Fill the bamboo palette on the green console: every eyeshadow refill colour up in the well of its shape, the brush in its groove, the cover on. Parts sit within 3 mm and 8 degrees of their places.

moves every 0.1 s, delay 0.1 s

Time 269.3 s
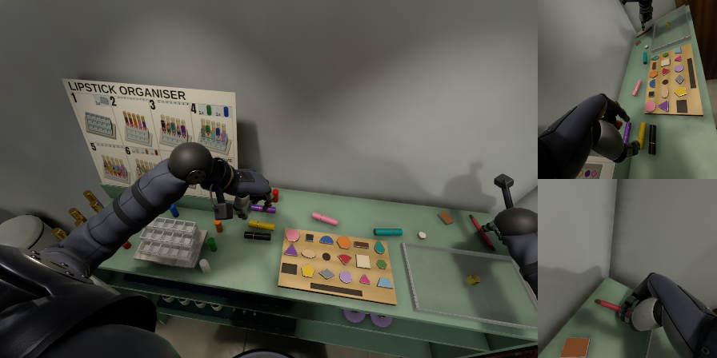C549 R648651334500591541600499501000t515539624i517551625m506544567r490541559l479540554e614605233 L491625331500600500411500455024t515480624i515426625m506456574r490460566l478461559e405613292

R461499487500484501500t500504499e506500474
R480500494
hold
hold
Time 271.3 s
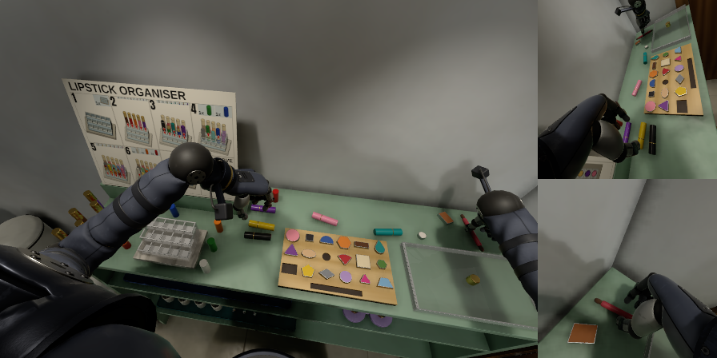C549 R646655337500597522600500499015t515526624i515567625m506544574r490540566l479539559e610602246 L491625331500600500411500455024t515480624i515426625m506456574r490460566l478461559e405613292

R499506500t500503500i500497500
R499511500t500505500i500495500
R499509499t500505500
Rt500504500i500495500
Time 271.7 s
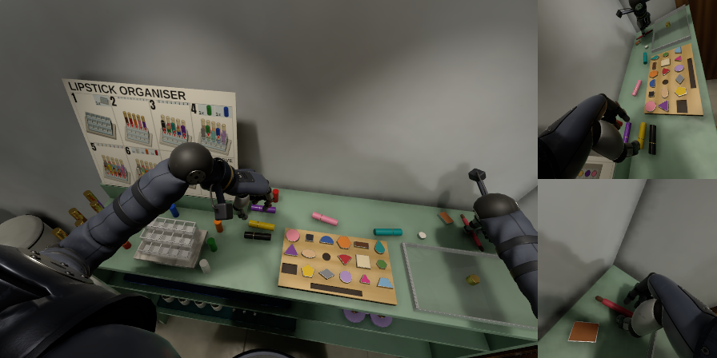C549 R646658337500597522600500499010t515529624i515564625m506544574r490540566l479539559e609603246 L491625331500600500411500455024t515480624i515426625m506456574r490460566l478461559e405613292

Rt500504500i501495500
Rt500504500i501495500
Rt500504500i501495500
Rt500504500i500495500
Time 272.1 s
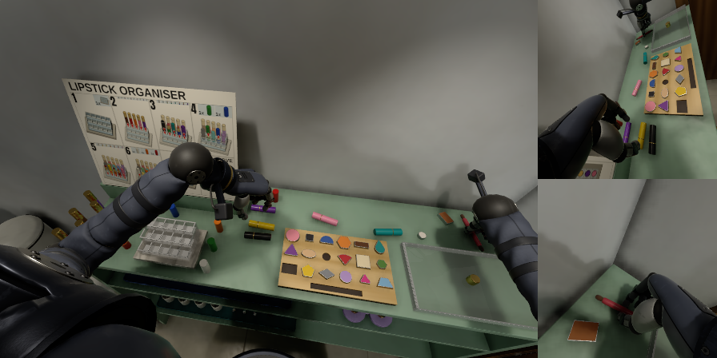C549 R646658337500597522600500499003t515534624i516559626m506544574r490540566l479539559e609603246 L491625331500600500411500455024t515480624i515426625m506456574r490460566l478461559e405613292

Rt500501499i500498499
Rt501505498i501494498m500500498r500500498l500500499
R500499500t500506498m500500497r500500497l500500497
R498491500t501507498i501494498m500500497
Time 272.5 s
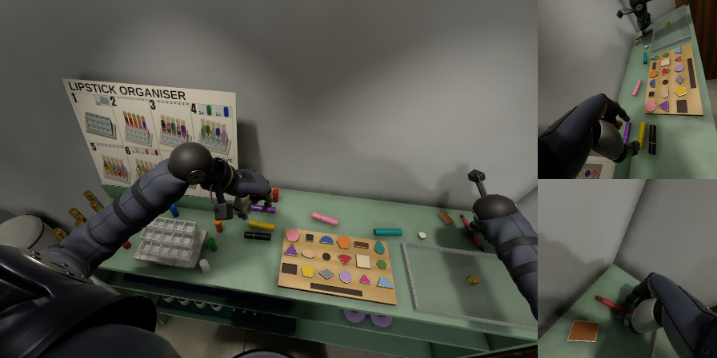C549 R646658337500597522600500499001t515535624i516557625m506544573r490540565l479539559e609603246 L491625331500600500411500455024t515480624i515426625m506456574r490460566l478461559e405613292

R495482498500498500500t500507498m500500497r500500497
R483478493500493500500m500500497r500500497l501501498e512497484
R470479488500488500500m500500497l501501498
R460488484500484501500m500500497r500500497l501501498
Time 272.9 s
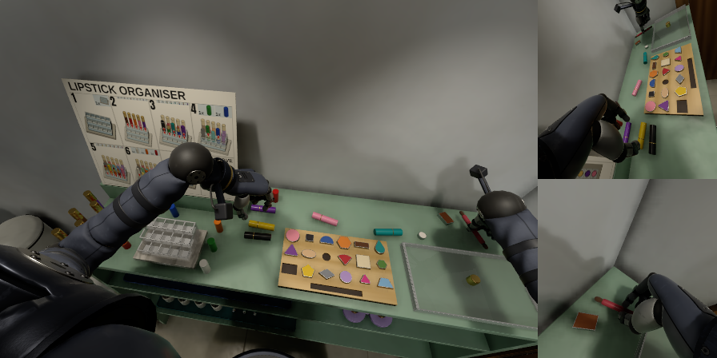C549 R641650335499597523600500506000t515535624i516557625m506544569r490540561l479540556e612602242 L491625331500600500411500455024t515480624i515426625m506456574r490460566l478461559e405613292

R454496482500482501500
R452500482500481500500t501506499m500500497r500501498l500501498
R452500482500481500500
R452501482499481501500e505500478
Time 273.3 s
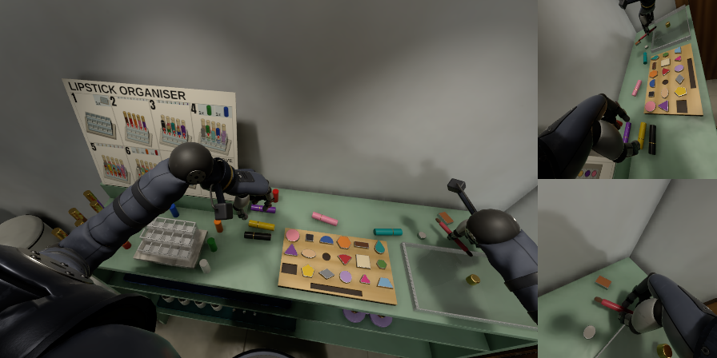C549 R621648327493597522595499532000t515535624i516557625m506544566r490541559l479541553e615605230 L491625331500600500411500455024t515480624i515426625m506456574r490460566l478461559e405613292

R452501482499481501500e505499481
R453501482500481500500e504500483
R453501482500481501500
R453501482500481501500
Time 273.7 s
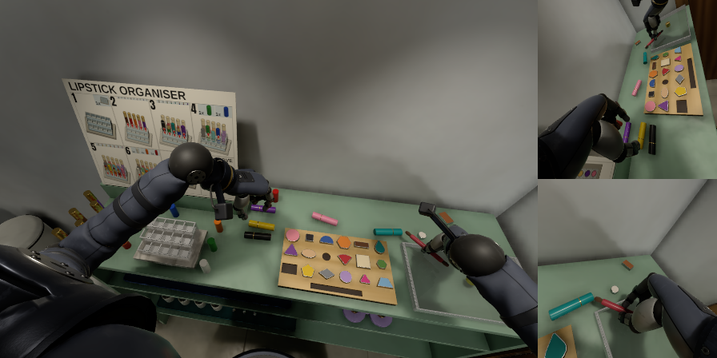C549 R599649319488597518582499558000t515535624i516557625m506544565r490541559l479541553e617605221 L491625331500600500411500455024t515480624i515426625m506456574r490460566l478461559e405613292

R453500483500481500500
R452501483499481500500
R452502483500481501500
R452502482500481501500
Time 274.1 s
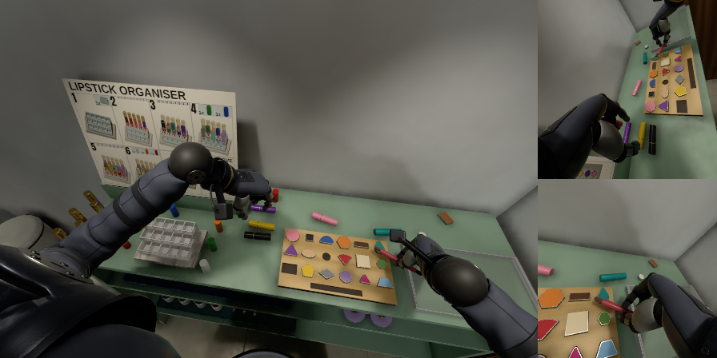C549 R578649311483598514562500579000t515535624i516557625m506544565r490541559l479541553e616606217 L491625331500600500411500455024t515480624i515426625m506456574r490460566l478461559e405613292

R453502482500481500500e497503500
R453503483500481500500e496504503
R453503483500481501500e494506504
R455504484499482501500
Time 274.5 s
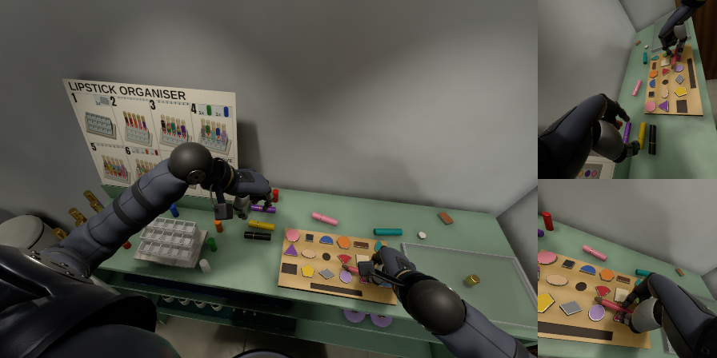C549 R557650303480598508536500593000t515535624i516557625m506544565r490541559l479541553e615609217 L491625331500600500411500455024t515480624i515426625m506456574r490460566l478461559e405613292

R460505486500484500500
R472506489500489500500
R483507493500493501500
R492505497
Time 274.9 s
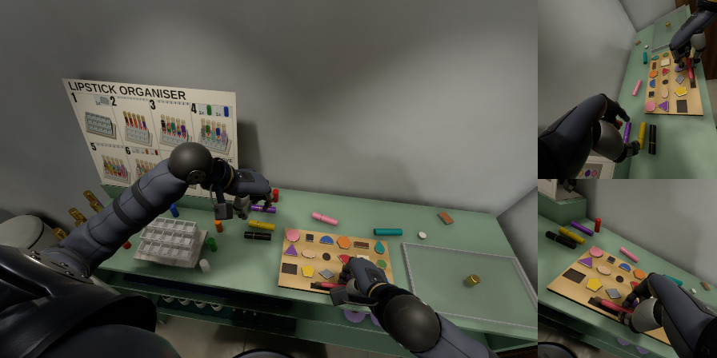C549 R542652297478598504517500599000t515535624i516557625m506544565r490541559l479541553e611612218 L491625331500600500411500455024t515480624i515426625m506456574r490460566l478461559e405613292

hold
hold
R501500500500503500500
R502501500500506500500
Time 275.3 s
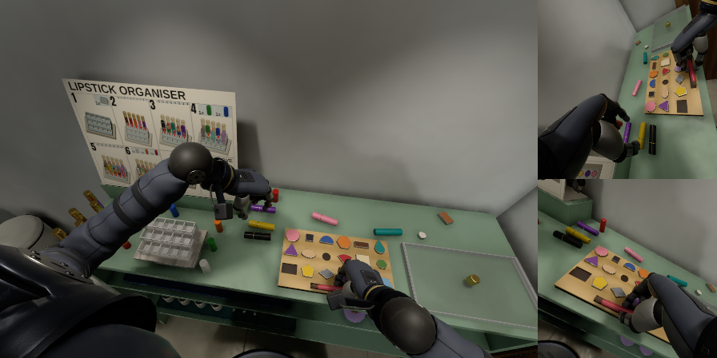C549 R541653297477597504515500599000t515535624i516557625m506544565r490541559l479541553e610613218 L491625331500600500411500455024t515480624i515426625m506456574r490460566l478461559e405613292

R501502500
R501502500
R501502500
R500501500
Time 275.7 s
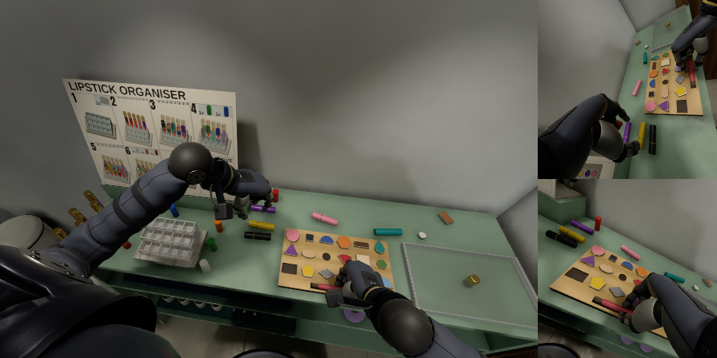C549 R541654297478597505520500598000t515535624i516557625m506544565r490541559l479541553e609614218 L491625331500600500411500455024t515480624i515426625m506456574r490460566l478461559e405613292

hold
Rt502506498r500501499
Rt501505499i500496499
Rt500502500i500499500r499500500
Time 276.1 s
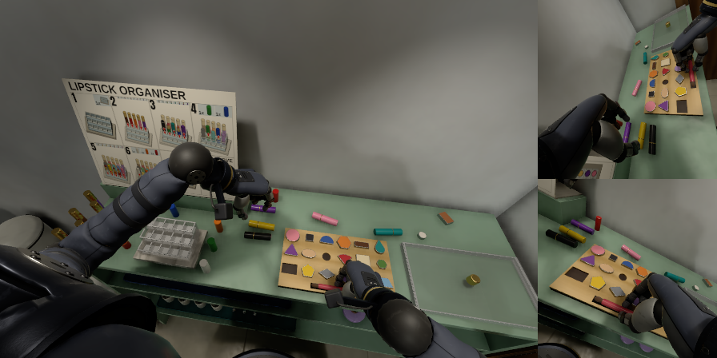C549 R541654297478597505520500598000t515535624i516557625m506544565r490542558l479541553e609614218 L491625331500600500411500455024t515480624i515426625m506456574r490460566l478461559e405613292

Rt499499500i500501500r500499501
Rt500498500i500502500
Rt500496500i500503500
Rt500496500i499505500m500500501l500500501
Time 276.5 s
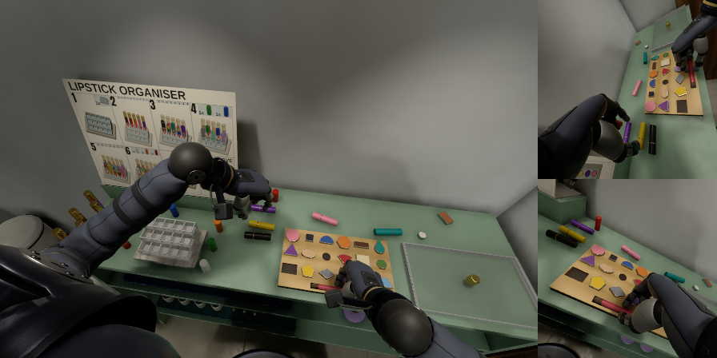C549 R541654297478597505520500598002t515534625i516558625m506544565r490541559l479541553e609614218 L491625331500600500411500455024t515480624i515426625m506456574r490460566l478461559e405613292

Rm500501503r500500503l500499503
Rm500501504r500499504
Rm500501504r500499504l500500503
Ri500501500m500500502r500500504l500500502
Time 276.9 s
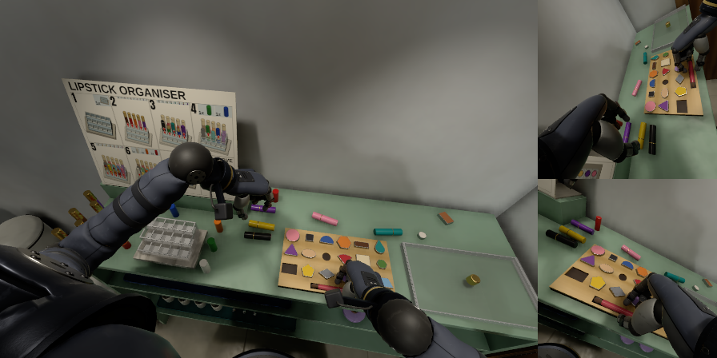C549 R541654297478597505520500598009t515530625i515563626m507545568r490540562l478540555e609614218 L491625331500600500411500455024t515480624i515426625m506456574r490460566l478461559e405613292

Rm500500502r500500502
Rm500500502r500500502l500500502
Rl500500501
Rm500500502r500500501
Rl501498502
R501498500t500496500i499503500
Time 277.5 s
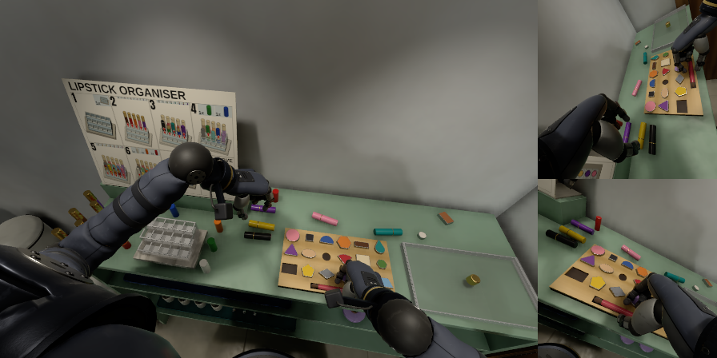C549 R541654297478597505520500598009t515530625i515564626m507545572r490540565l478541558e609614218 L491625331500600500411500455024t515480624i515426625m506456574r490460566l478461559e405613292

R503492501500501500500t500489500i499511500m500499501l500499501
R507487504500503500500i500510500
R520488511499506500500
R534491519499509500500m499499501e511488504
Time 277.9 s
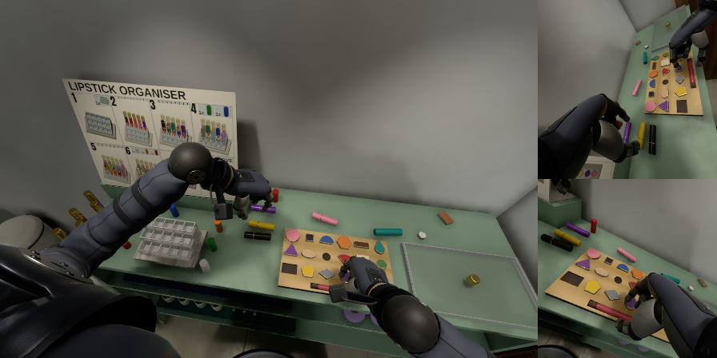C549 R544651298478597505523500597023t515521625i515573626m507544573r490540566l478539559e610613218 L491625331500600500411500455024t515480624i515426625m506456574r490460566l478461559e405613292

R542494523500512500500l501500500e512487503
R545497525500513500500m500500501e510489502
R545498525500513500500e508490503
R545499525500513500500
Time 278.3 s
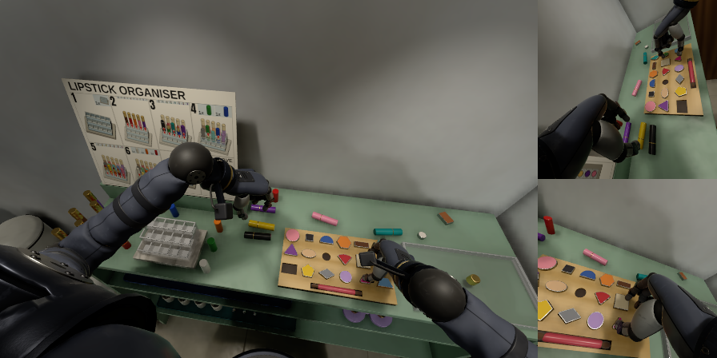C549 R562648309479597508540501592025t515519625i515574626m506543574r490540566l479539559e614608220 L491625331500600500411500455024t515480624i515426625m506456574r490460566l478461559e405613292

R545499526500513499500
R545500525500513499500
R545501525501513500500
R545501525501513500500
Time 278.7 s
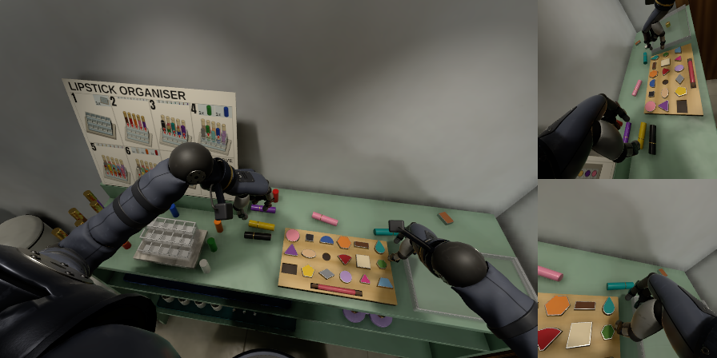C549 R582648320481597512557501582025t515519625i515574626m506544574r490540566l479539559e616606222 L491625331500600500411500455024t515480624i515426625m506456574r490460566l478461559e405613292

R545501526500513499500e501495515
R545502525500513499500
R545502525500514500500
R545503525500514500500
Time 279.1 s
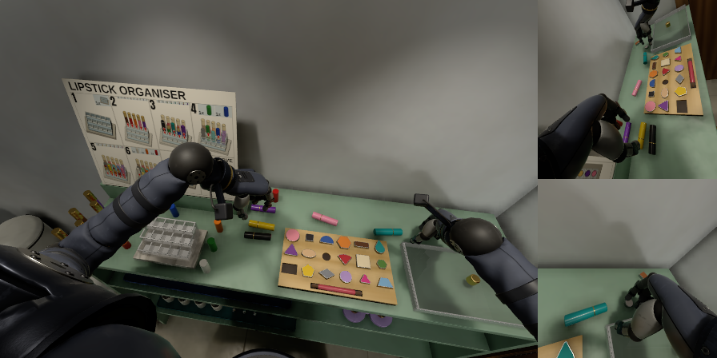C549 R602649332484597516573501569025t515519625i515574626m506544574r490540566l479539559e617604228 L491625331500600500411500455024t515480624i515426625m506456574r490460566l478461559e405613292

R545504525501513499500
R545504525501513499500
R541506524500512499500
R536507521500510499500e492493526
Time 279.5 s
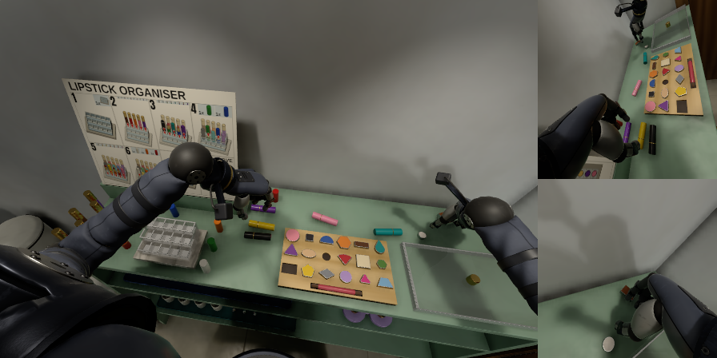C549 R622651343487597519585501553025t515519625i515574626m506544575r490540566l479539559e614603238 L491625331500600500411500455024t515480624i515426625m506456574r490460566l478461559e405613292

R526508515500508499500e493494520
R516507509501505499500e495497513
R507505504
hold
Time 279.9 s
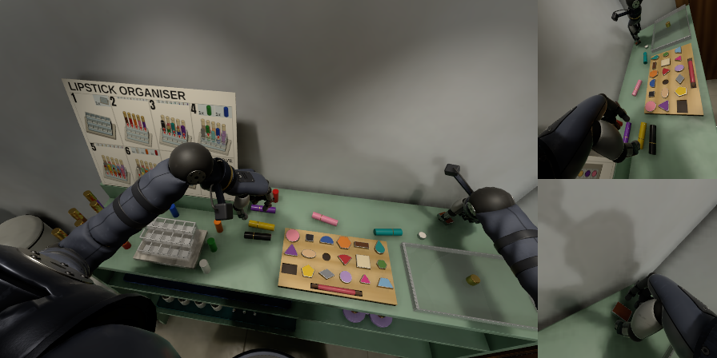C549 R633654349489597520590501544025t515519625i515574626m506544575r490540566l479539559e611601247 L491625331500600500411500455024t515480624i515426625m506456574r490460566l478461559e405613292

hold
hold
R500507499500501500500t501505500i500495500
R499512499t501506500i500494500
R499509499t500506500
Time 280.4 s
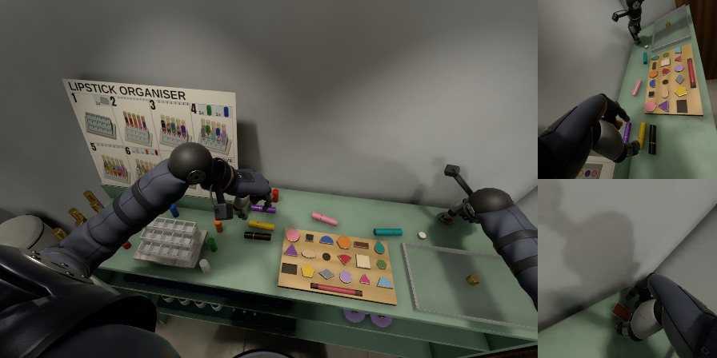C549 R633656349490597520590500544024t515520625i515574626m506544574r490540566l479539559e610601247 L491625331500600500411500455024t515480624i515426625m506456574r490460566l478461559e405613292

Rt500505500i500494500
Rt500505500i500494500
Rt500505500i500494500
Rt500502500
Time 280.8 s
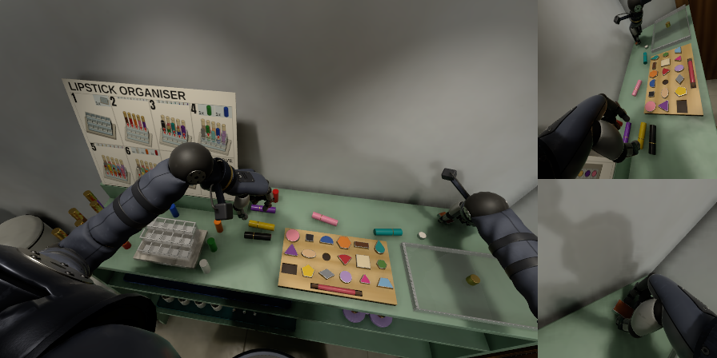C549 R633658349490597520590500543013t515527625i515566626m507544574r490540566l479539559e609602247 L491625331500600500411500455024t515480624i515426625m506456574r490460566l478461559e405613292

Rt500504498i500495498m500500499
Rt500507498i501492498m500500497r500500497l500500498
Ri501493498
R499499500t501509498i501493498m500500497r500500497l500500497
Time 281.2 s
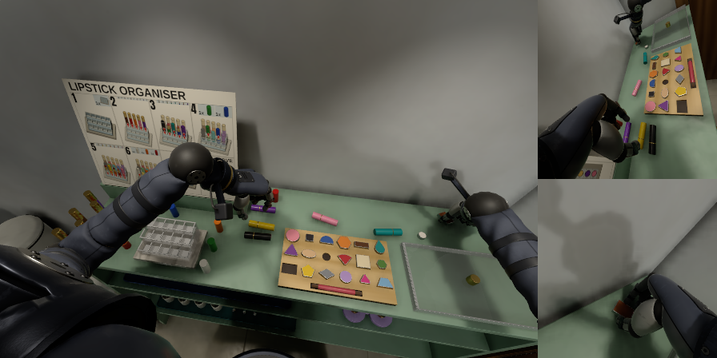C549 R633658349490597520590500543012t515527624i515564625m507544573r490540565l479539559e609602247 L491625331500600500411500455024t515480624i515426625m506456574r490460566l478461559e405613292

R495495498500499500500m500500497r500500497
R488490496500497500500t501508498m500500497r500500497l500500498
R476489492500493500500m500500497l500501498
R464490488499490500500
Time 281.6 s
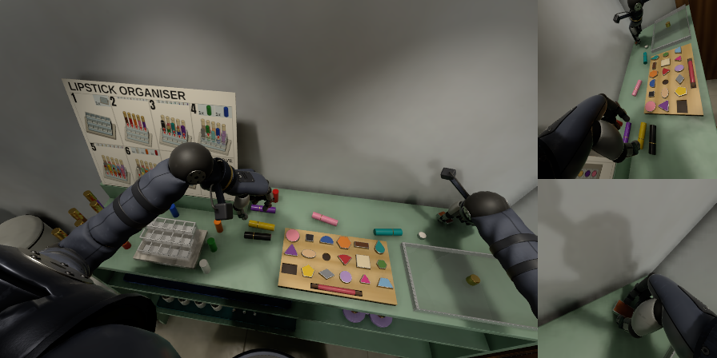C549 R630656348490597520589500545011t515528624i515564625m507544570r491540561l479539556e610602245 L491625331500600500411500455024t515480624i515426625m506456574r490460566l478461559e405613292

R456493486499488500500m500500497r499501498l500501498
R453494485500487500500
R452496484500487500500e504504485
R452496484500487501500t501507499m500500499r500502499
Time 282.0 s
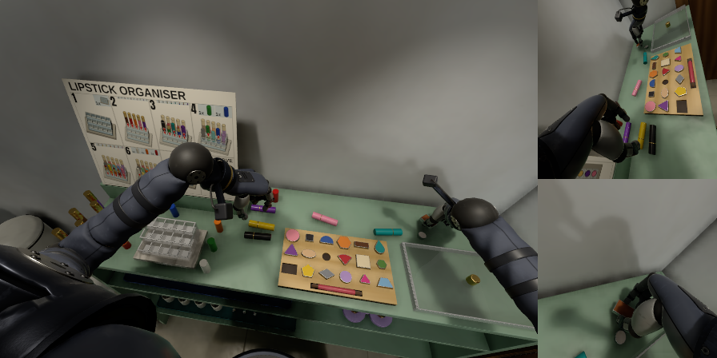C549 R612652342487598518580500560011t515528624i515564625m507544566r490540559l478541554e612605238 L491625331500600500411500455024t515480624i515426625m506456574r490460566l478461559e405613292

R451497485500486501500
R452497485500486500500
R452497485499487500500
R452498485499487501500
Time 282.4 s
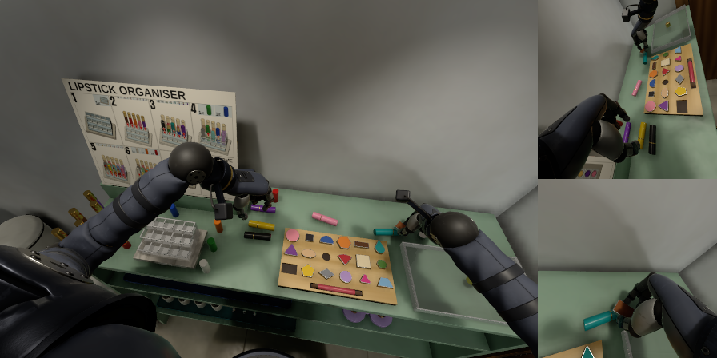C549 R590651335484597515566499575011t515528625i515564625m507544566r490542558l478541553e612607233 L491625331500600500411500455024t515480624i515426625m506456574r490460566l478461559e405613292

R451499485500487501500e496504499
R452499484500487500500
R452499484500486500500
R451499485500486501500
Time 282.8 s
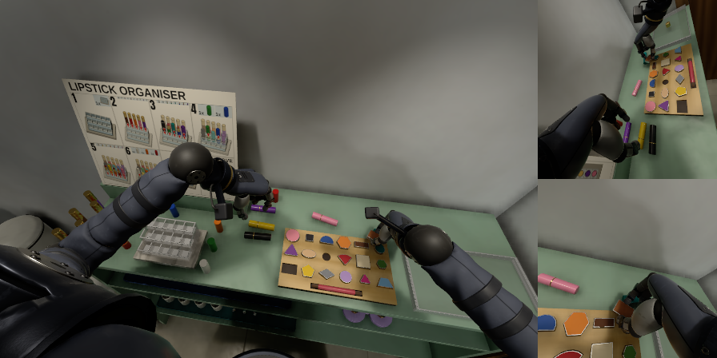C549 R569650328481598511550500586011t515528625i515564625m507544566r490542558l478541553e610609233 L491625331500600500411500455024t515480624i515426625m506456574r490460566l478461559e405613292

R451499485500487500500
R452500485500487500500
R452500485499487501500e488507510
R451500485499487501500e487506512
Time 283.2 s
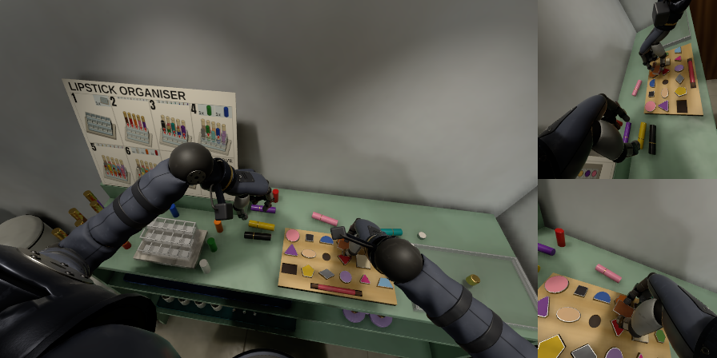C549 R547650321479598507532500595011t515528625i515564625m507544566r490542558l478541553e605613234 L491625331500600500411500455024t515480624i515426625m506456574r490460566l478461559e405613292

R451500485500487500500
R453501485500487500500
R456502485500488500500
R461504487500489500500
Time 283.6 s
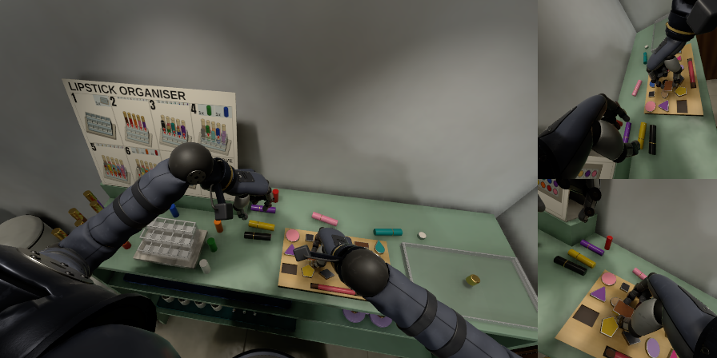C549 R526650314478597502512500599011t515528625i515564625m507544566r490542558l478541553e598617240 L491625331500600500411500455024t515480624i515426625m506456574r490460566l478461559e405613292

R473507491500492501500
R485508495500496501500
R494505498500498500500
hold
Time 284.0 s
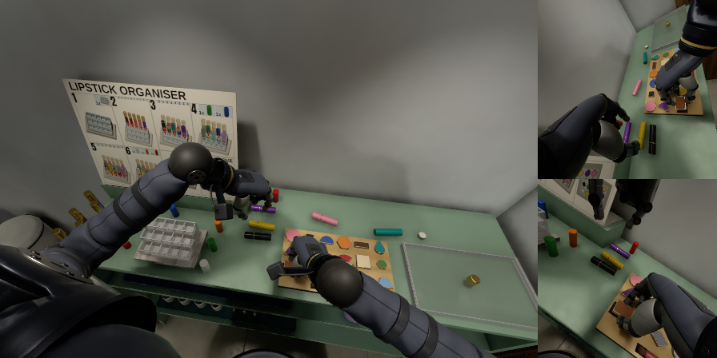C549 R514653309478597500500500600011t515528625i515564625m507544566r490542558l478541553e592620241 L491625331500600500411500455024t515480624i515426625m506456574r490460566l478461559e405613292

R500500500
hold
R500500500500501500500
R500501500500503500500
R500502500500504501500
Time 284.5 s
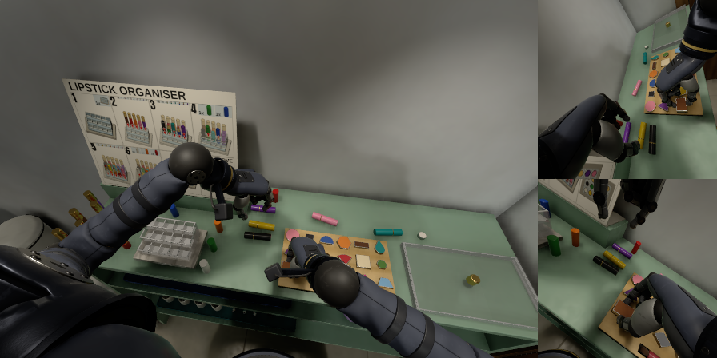C549 R513653309478598500500500600011t515528625i515564625m507544566r490542558l478541553e591620242 L491625331500600500411500455024t515480624i515426625m506456574r490460566l478461559e405613292

R500502500e500500500
R500502500
R500502500
hold
